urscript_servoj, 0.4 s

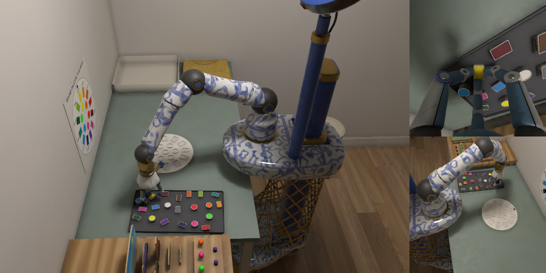R joints -13 57 19 85 -24 42 -75, 541 231 21, 0 0 -100, -44 90 0, 19, tips 0 -16 147, 16 11 147, -14 8 146. Torso joints 574. Base. Camera 347 1234 1262, -3 -74 -67, -100 4 0
servoj([-0.2277, 0.9928, 0.3307, 1.4813, -0.4127, 0.7328, -1.3023])
rq_move(221)
set_thumb([0.000, -0.016, 0.147])
set_index([0.016, 0.011, 0.147])
set_middle([-0.014, 0.008, 0.146])
set_torso([0.574])
set_base([0.000, 0.000, 0.0000])

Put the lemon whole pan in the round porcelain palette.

servoj([-0.1982, 0.9271, 0.3313, 1.5121, -0.3808, 0.7617, -1.2699])
rq_move(248)
set_thumb([0.000, -0.010, 0.144])
set_index([0.010, 0.005, 0.144])
set_middle([-0.010, 0.005, 0.144])
